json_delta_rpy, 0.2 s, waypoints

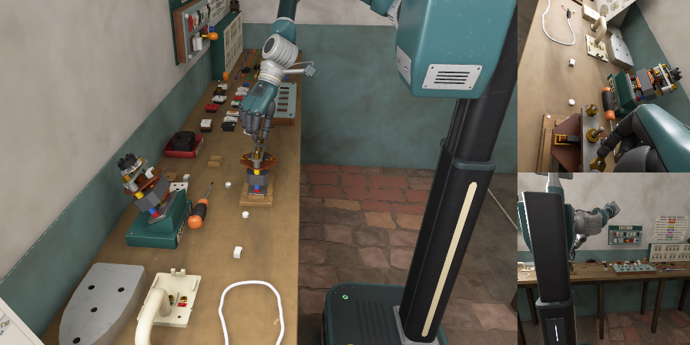R 430 9 938, 1 0 -100, 50 87 0, 6, tips 15 32 124, 15 63 125, 7 44 74, -10 40 66, -22 39 59. Base. Camera 347 924 1375, 8 -86 -51, -100 -10 0

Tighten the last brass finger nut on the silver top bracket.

{"arm": {"position": {"x": 0.7, "y": 0.7, "z": -0.4}, "rotation": {"roll": 0.2, "pitch": 0.7, "yaw": -10.9}, "grip": 0.00, "thumb": {"thumb_x": 1.0, "thumb_y": 9.9, "thumb_z": -3.1}, "index": {"index_x": 1.5, "index_y": -10.7, "index_z": -3.0}, "middle": {"middle_x": 0.0, "middle_y": -0.1, "middle_z": -3.2}, "ring": {"ring_x": 0.0, "ring_y": 0.5, "ring_z": -2.6}, "little": {"little_x": 1.0, "little_y": 0.0, "little_z": -2.1}}, "base": {"forward": 0.0, "left": 0.1, "turn_left": 0.0}}
